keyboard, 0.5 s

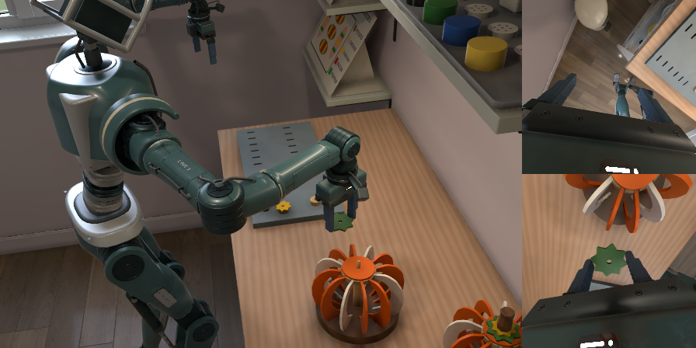R 120 882 1013, 0 100 1, -81 0 -59, 57. L -242 796 1779, 0 100 0, 50 0 -87, 110. Base. Camera 1902, -4 59 81, 100 7 0

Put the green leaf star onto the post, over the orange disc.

R> d14 r19 s88 e9 x10
